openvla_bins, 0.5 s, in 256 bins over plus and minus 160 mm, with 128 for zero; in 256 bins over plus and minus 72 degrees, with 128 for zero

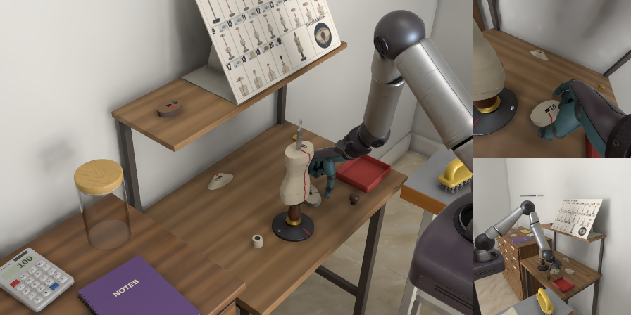R 209 77 1613, -21 90 39, -72 -41 56, 53, tips 15 0 124, 15 92 126, 6 44 74, -10 40 66, -22 40 59. Base. Camera 1070, 0 -80 -60

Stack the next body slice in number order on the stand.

128 141 139 128 128 128 140 128 128 128 128 128 128 128 128 128 128 128 128 128 128 128 128 128 128
